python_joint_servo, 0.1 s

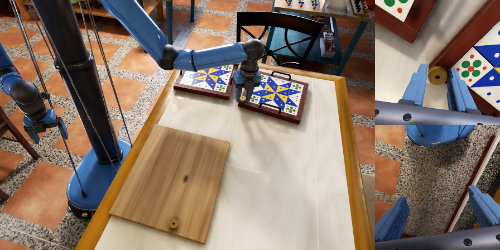R joints -32 -10 125 0 -115 32, 312 -68 1022, 0 0 -100, 0 100 0, 94. L joints 66 31 79 0 -110 -72, 297 699 1069, 0 0 -100, 11 99 0, 34. Torso joints 845. Base. Camera 1035 302 1793, -65 14 -74, 21 98 1
right.servo_j([-0.567, -0.182, 2.187, 0.000, -2.005, 0.566])
right.gripper.move(0.094)
left.servo_j([1.148, 0.541, 1.384, 0.000, -1.923, -1.257])
left.gripper.move(0.034)
torso.move(0.845)
base.move(0.000, 0.000, 0.000)

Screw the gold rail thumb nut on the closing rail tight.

left.servo_j([1.148, 0.541, 1.383, -0.001, -1.922, -0.786])
